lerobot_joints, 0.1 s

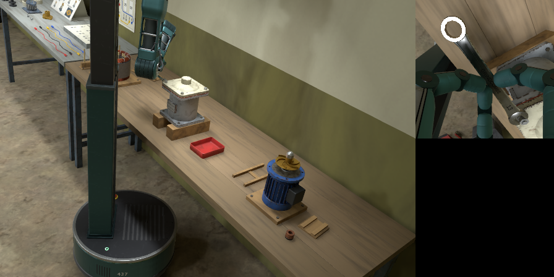R joints -73 -19 135 37 -102 113, 85 209 227, 6 4 -100, 88 -48 4, 8, tips 0 -8 136, 18 10 137, -7 4 136. Torso joints 833. Base. Camera 43 -1619 986, 16 85 -51, 98 -11 13
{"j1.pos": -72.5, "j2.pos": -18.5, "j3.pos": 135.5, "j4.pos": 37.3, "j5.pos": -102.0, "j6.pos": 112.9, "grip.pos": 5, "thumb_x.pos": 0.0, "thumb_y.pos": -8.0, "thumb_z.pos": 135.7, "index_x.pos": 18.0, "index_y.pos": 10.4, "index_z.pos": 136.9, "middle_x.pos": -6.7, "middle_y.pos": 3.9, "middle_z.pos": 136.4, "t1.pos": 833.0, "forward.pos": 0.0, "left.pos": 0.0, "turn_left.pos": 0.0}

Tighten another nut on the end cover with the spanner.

{"j1.pos": -73.9, "j2.pos": -17.1, "j3.pos": 134.6, "j4.pos": 37.5, "j5.pos": -102.3, "j6.pos": 115.1, "grip.pos": 0, "thumb_x.pos": 0.0, "thumb_y.pos": -5.7, "thumb_z.pos": 134.1, "index_x.pos": 13.1, "index_y.pos": 7.4, "index_z.pos": 134.2, "middle_x.pos": -3.0, "middle_y.pos": 1.6, "middle_z.pos": 133.4, "t1.pos": 833.0, "forward.pos": 0.1, "left.pos": 0.0, "turn_left.pos": 0.0}
